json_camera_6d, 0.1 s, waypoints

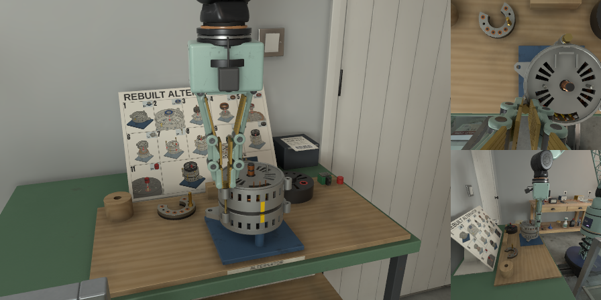R 0 45 685, 1 93 36, 99 -5 11, 11. Camera 470, -2 -93 -36
{"arm": {"position": [0.000, 0.045, 0.685], "rotation": [-0.124, -0.357, 0.926, 0.992, -0.050, 0.114], "gripper": 0.011}}

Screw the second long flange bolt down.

{"arm": {"position": [-0.001, 0.045, 0.682], "rotation": [0.225, -0.345, 0.911, 0.974, 0.072, -0.213], "gripper": 0.000}}
